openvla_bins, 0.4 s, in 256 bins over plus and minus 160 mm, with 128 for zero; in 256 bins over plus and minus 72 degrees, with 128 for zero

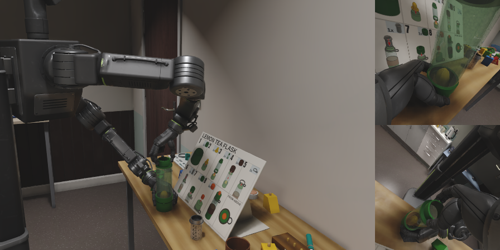R -86 130 1110, 0 97 25, -92 9 -37, 42, tips 13 11 105, 20 65 105, 5 66 105, -8 34 55, -18 33 49. L -88 294 1151, 10 76 -64, -99 1 -14, 56, tips 12 -5 105, 20 -73 105, 5 -74 105, -8 -36 47, -19 -36 43. Base. Camera 586, 2 -97 -24

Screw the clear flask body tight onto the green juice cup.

128 128 127 128 135 130 82 128 130 127 128 125 128 128 125 128 128 128 126 128 128 126 128 128 128 128 128 128 129 128 128 128 128 128 128 128 128 128 128 128 128 128 128 128 128 128 128
